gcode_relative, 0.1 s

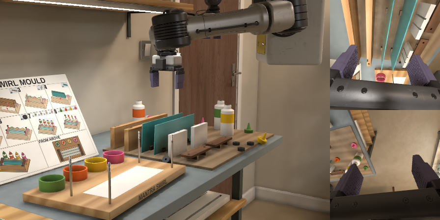R 250 -500 396, 0 0 -100, -49 -87 0, 94. L 422 47 224, 0 0 -100, -86 50 0, 94. Base. Camera 305 1608 388, 8 -98 -16, -100 -8 0

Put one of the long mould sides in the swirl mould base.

T2 G91 G1 X13.5 Y-3.5 Z-11.6 A0.0 B0.0 C0.9 S54.0
